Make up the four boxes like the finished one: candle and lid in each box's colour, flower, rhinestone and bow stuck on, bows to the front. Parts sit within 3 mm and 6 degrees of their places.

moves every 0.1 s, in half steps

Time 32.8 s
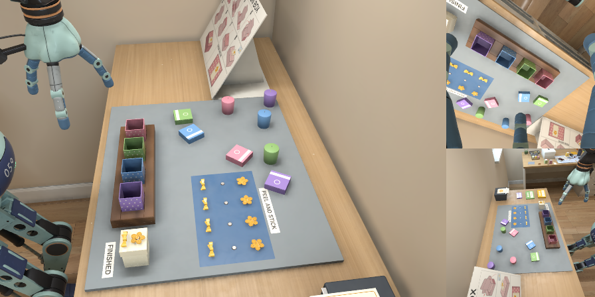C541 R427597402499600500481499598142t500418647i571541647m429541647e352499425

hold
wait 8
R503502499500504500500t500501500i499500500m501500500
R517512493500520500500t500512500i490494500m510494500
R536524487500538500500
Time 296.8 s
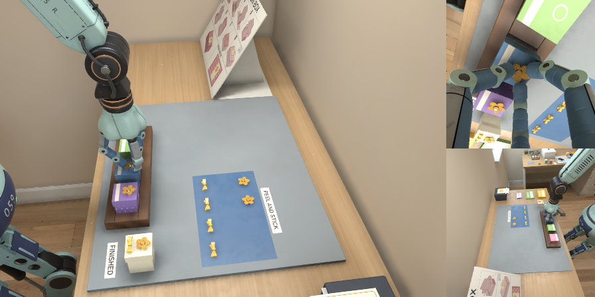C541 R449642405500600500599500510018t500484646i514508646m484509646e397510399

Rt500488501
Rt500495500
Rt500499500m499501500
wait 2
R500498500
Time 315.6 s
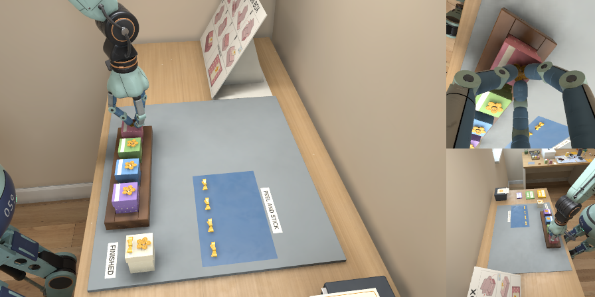C541 R445642442499600500599501512011t500488645i512507645m487507646e398512413

R500508500
R500500500
hold
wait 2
R500500500
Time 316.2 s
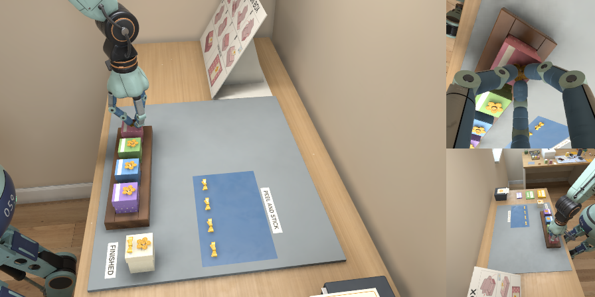C541 R445642442499600500599501512011t500487645i512507645m487507646e398512413

hold
Rt500501499i496498498m503498498
Rt500495501i502501500m498501500
Rt500488502i508505501m492505501
Rt500487502i511507501m490506501
Rt500486502
Rt500494500
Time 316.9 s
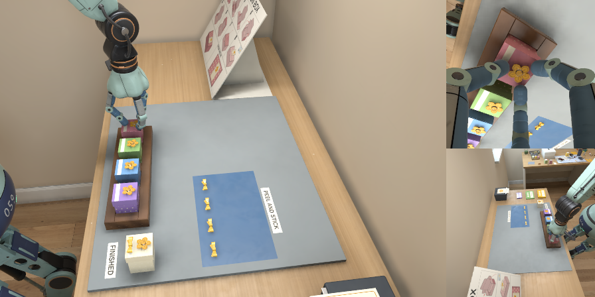C541 R445642442499600500599501512033t500475647i521512646m479512646e398512413

Rt500498500
Rt500501500
hold
hold
R500494500
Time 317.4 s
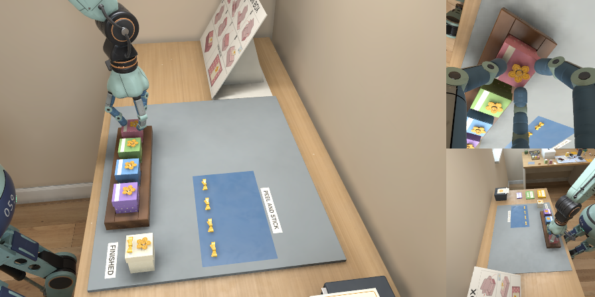C541 R445642442499600500599501512037t500473647i523513646m477513646e398512413

R500488500
R500478500
R500470500
R500472500
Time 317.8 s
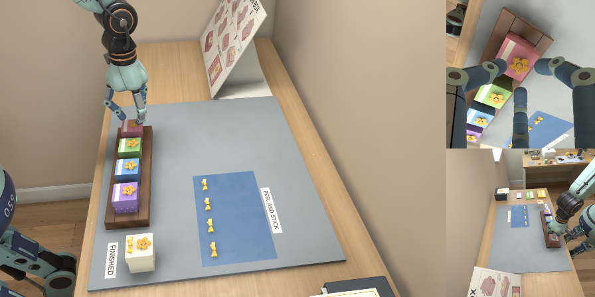C541 R445636442500600500599500512037t500474647i523513646m477513646e395510412

R500486500
hold
hold
hold
Rt500497501i502501501m497502501
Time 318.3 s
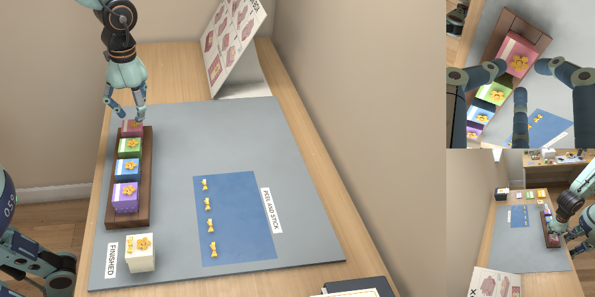C541 R445635442499600500599501512037t500473647i523513646m477513646e394510411

Rt500484504i514508504m486508504
Rt500467505i531518505m469518505
Rt500456500i541524500m459524500
Rt500462496i536521496m464521496
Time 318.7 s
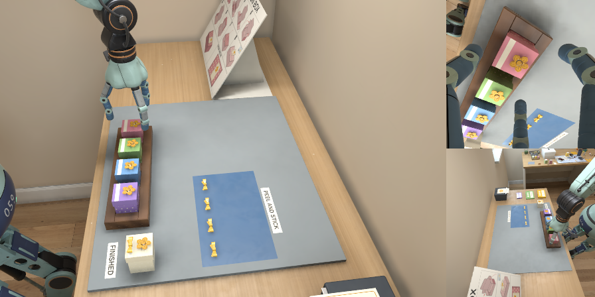C541 R445635442499600500599501512112t500436651i555532651m445532651e394510411

Rt500476495
Rt500486497
hold
hold
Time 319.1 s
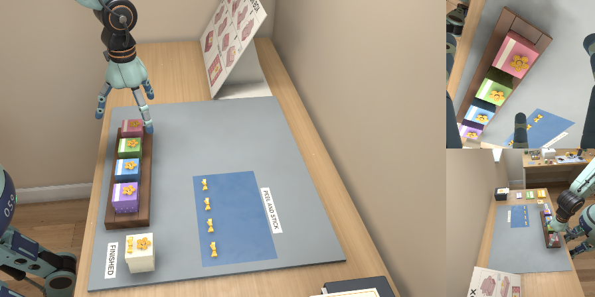C541 R445635442499600500599501512142t500417647i571541647m429541647e394510411

Rt500500499
R501480498t500514500i490494500m510494500
R504446493
R513422479t500512500i491494500m510495500
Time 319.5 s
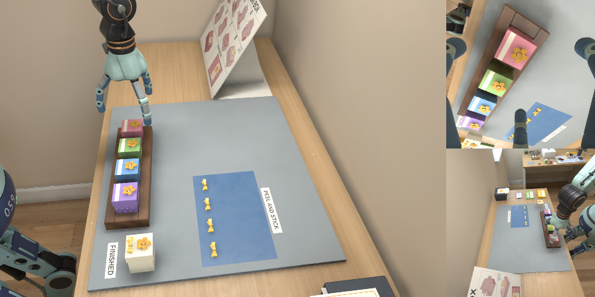C541 R445628441500600500599500512126t500429647i562536647m438535647e391508409

R524414458t500507499i491495499m509495499
R538426435t500506500i491495500m509495500
R551448414498500499500t500505500i491495500m509494500
R560472400t500506500i490494500m510494500
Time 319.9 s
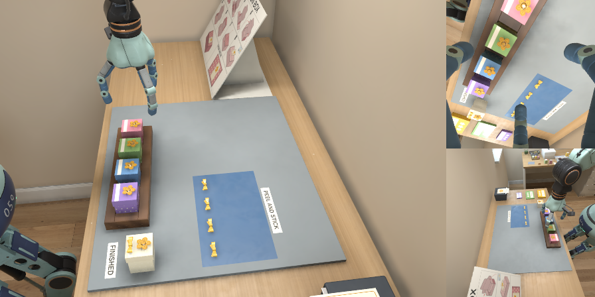C541 R454614426500600501599500512107t500436647i552530647m448530647e385504402

R565490393t500507500i490494500m510494500
R566506389t500508500i490494500m510494500
R568516383t500508500i490494499m510494498
R570526384t500508500i490494495m510494494
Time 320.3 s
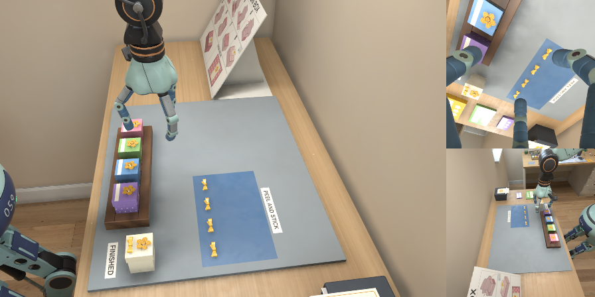C541 R469615401499600501599500512082t500445647i540523646m460523646e393507397

R569534386t500508500i490494491m510494490
R565544391t500508500i489494487m511494488
R563552392t500511495i496498494m504498494
R558564401t500512492i496498494m504498495
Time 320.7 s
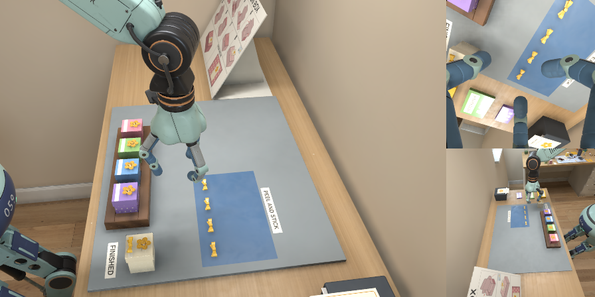C541 R482624378499600501599501512057t500457644i529517635m471517635e408516389

R555576409t500512489
R546590423t500511492i497498498m503498498
R537606438t500512497i489493494m511493494
R526606460t500499500i499500500m501500500
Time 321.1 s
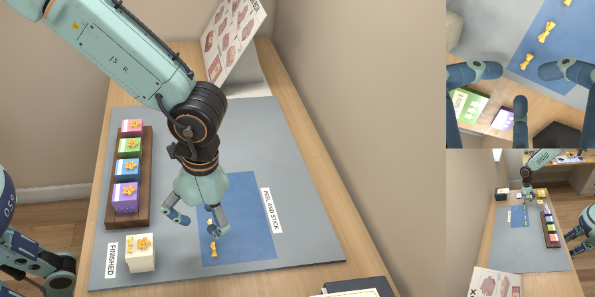C541 R491644362499600501599501512038t500472636i523513631m477513631e422529380

R513592479t500499497
R505564491t500497497i505503502m495503502
R501530498t500500498
Rt500500499
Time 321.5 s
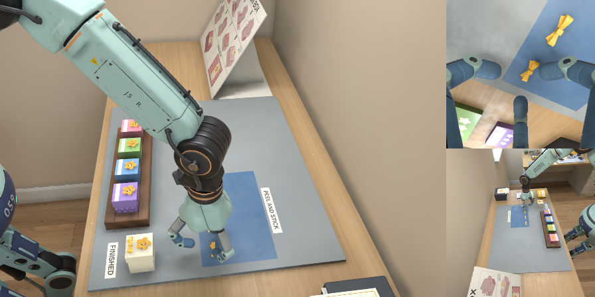C541 R493655361500600500599500512046t500469633i526515633m474515632e428537378

hold
hold
R501512503498498499500
R503522505
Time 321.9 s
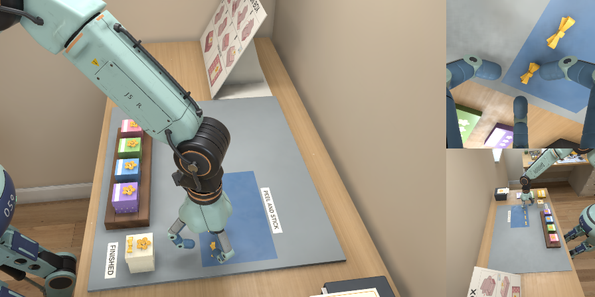C541 R493657361500600500599500513046t500469633i527515633m474515632e428538378

R503526503
R502524501
R500518500
R499512502
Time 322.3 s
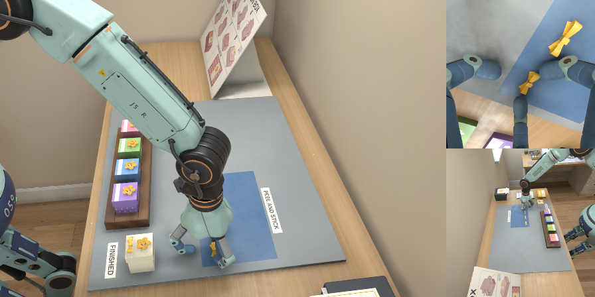C541 R493661361500600499599500513046t500469633i527515633m474515632e430541378

R499506502
hold
hold
Rt500504500i496498500m504498500
hold
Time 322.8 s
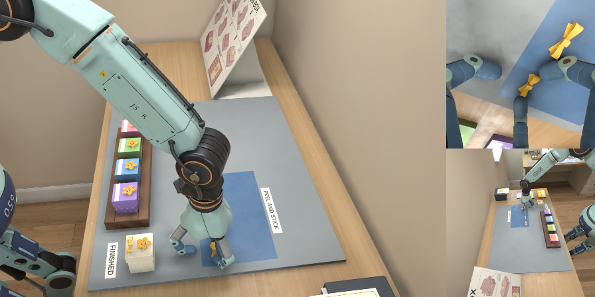C541 R493662361500600499599500513043t500470633i525515633m475514632e431541378

Ri496498500m504498500
Ri499499500m501500500
Ri500500499m501499499
Rt500502499i499499499m502499499
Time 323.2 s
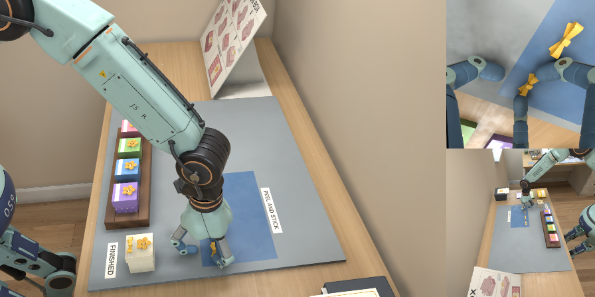C541 R493662361500600499599500513038t500473633i523513632m477514632e431541378

hold
hold
Rt500501500
hold
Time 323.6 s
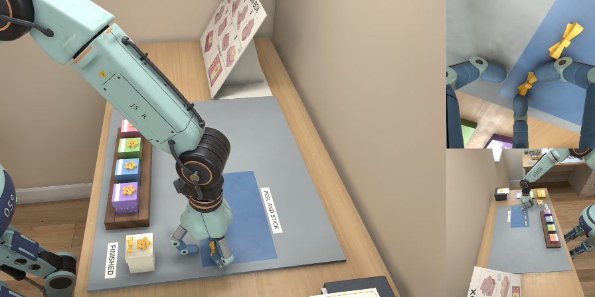C541 R493662361500600499599500513036t500475632i523513632m477513632e431541378

hold
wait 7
R498494499
R495468503
R485438506
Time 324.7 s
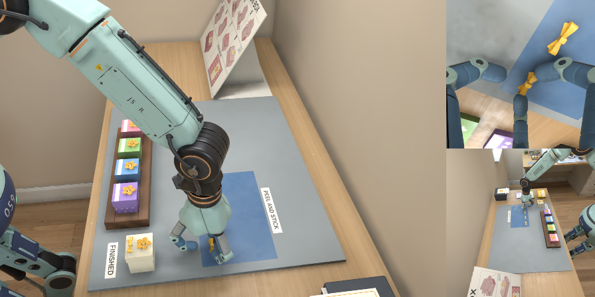C541 R492657362500600499599500513036t500475632i523513632m477513632e429539378

R466422514
R444420524
R424432534
R408450542500502500500
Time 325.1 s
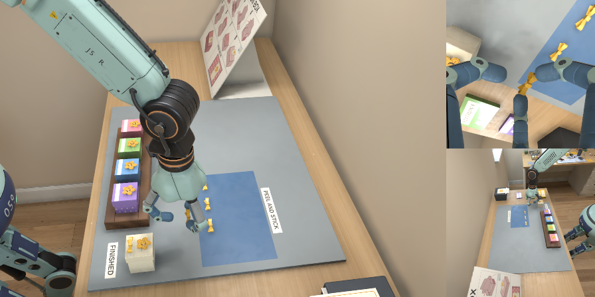C541 R479641368501600499599499513036t500475632i523513632m477513632e417524382

R396466548
R389476550
R386486551
R387494549501502503500
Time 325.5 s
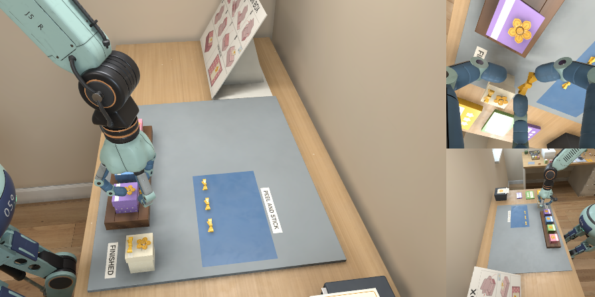C541 R455637378502600499599498512036t500475632i523513632m477513632e399510389

R407508541
R429520531
R460526519
R483522507
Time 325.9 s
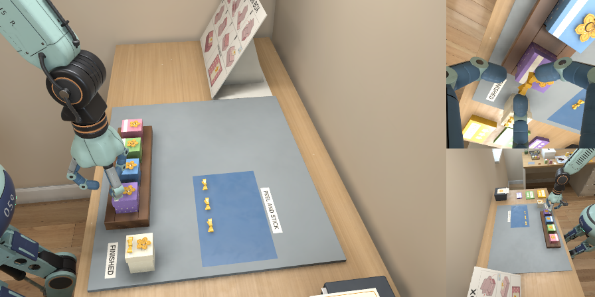C541 R442641384501600499599499511036t500475632i523513632m477513632e392507391

R495514503
hold
R500500500
hold
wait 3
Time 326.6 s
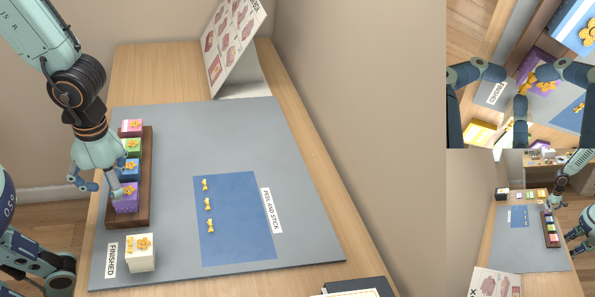C541 R441642384501600499599500511036t500475632i523513632m477513632e393507391

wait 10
R502502501
R505504504502498501500
R505506504
R503508503
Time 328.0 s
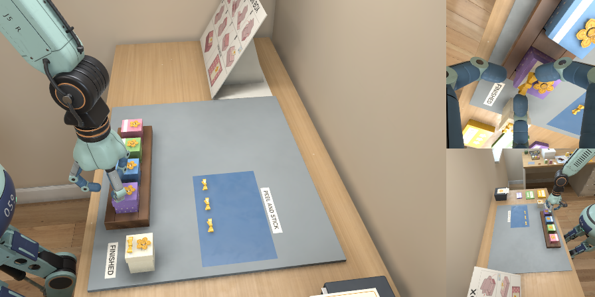C541 R442643385500600500599500512036t500475632i523513632m477513632e394508391

R501510503
R501512503
R500510500
R500508500
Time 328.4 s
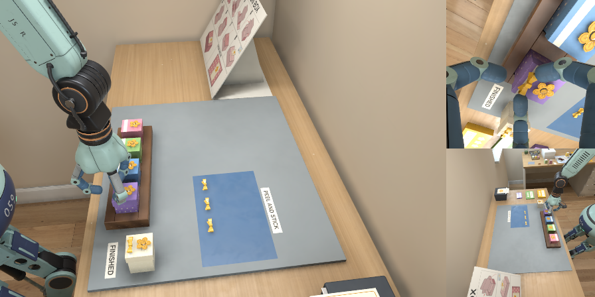C541 R442645385500600500599500512036t500475632i523513632m477513632e397509391

R500506500
R500506500
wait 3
R500502500
R500504500
hold
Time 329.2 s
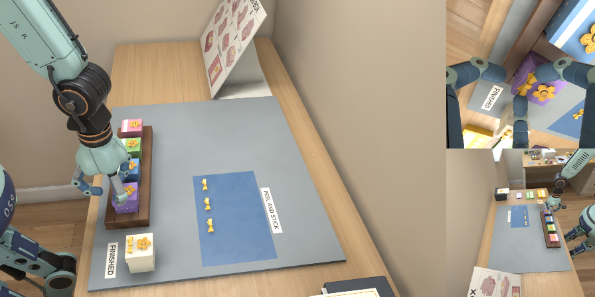C541 R442646385500600500599499512035t500475632i523512631m478513631e398509391

hold
R500500500
hold
hold
hold
R500500500
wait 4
R500502500t500499500
Rt500497501i501502501m498501501
R500504500t500495501i503503501m496503501
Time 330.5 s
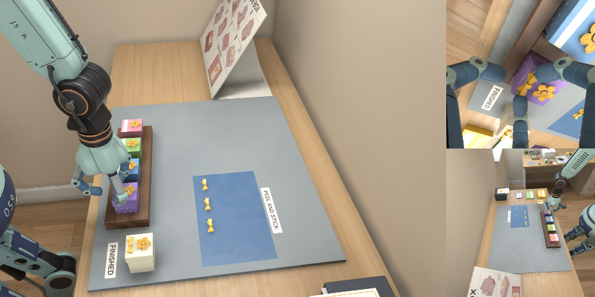C541 R442646385500600500599500512037t500473632i523513632m477513632e397509391

Rt500495501i504503501
R500502500t500497500i504503501m496503501
Ri504502501
Ri504502501m497502501
Rm497502501
hold
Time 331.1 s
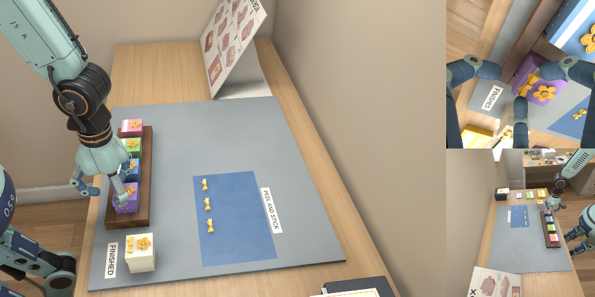C541 R442646385500600500599500512046t500469633i527516632m474515632e398509391

Ri502501501
Ri502501502m498501502
Ri501501502
R500494500
R500486500
R500472500i499499500m501499500
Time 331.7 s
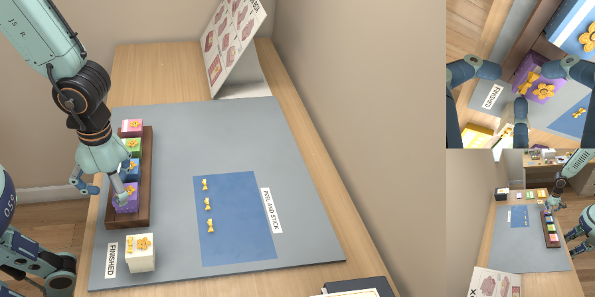C541 R442644385500600500599500512049t500469633i529517634m471517634e396509391

R500460500i498499499
R500466500m502499499
R500484500i499499499
hold
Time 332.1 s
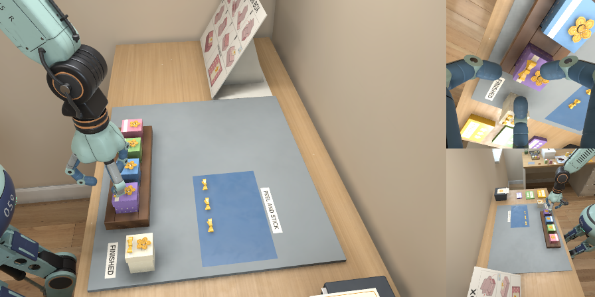C541 R442638385500600500599500512046t500469633i527516633m473516633e391506392

hold
R500500500
R503494499
R509488499
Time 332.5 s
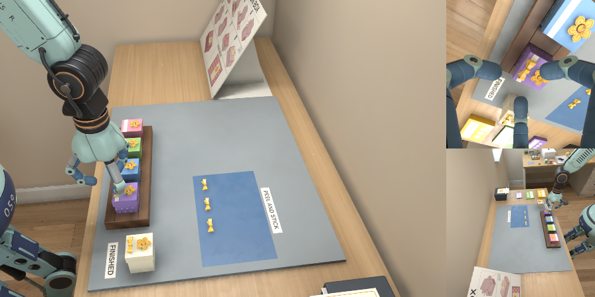C541 R443638385500600500599500512046t500469633i527516633m473516633e391506392

R533492494
R561500488500498500500
R592516482
R619530478
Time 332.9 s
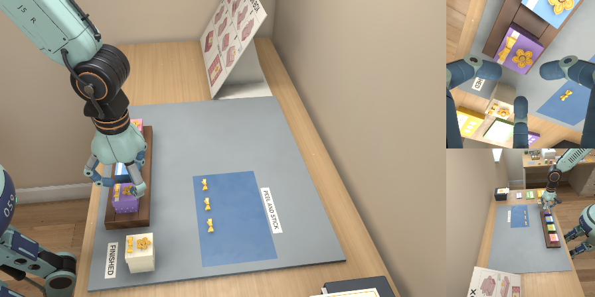C541 R455638383500600500599500513046t500469633i527516633m473516633e399510390

R628538477
R628542477500500500500
R617550477
R599556482
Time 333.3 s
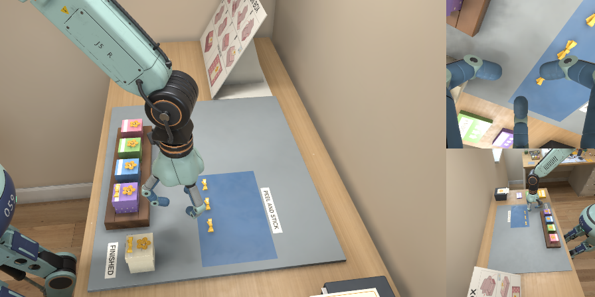C541 R479645378499600501599501513046t500469633i527516633m473516633e420526387

R564550490
R529538495499500497500
R509520499
hold
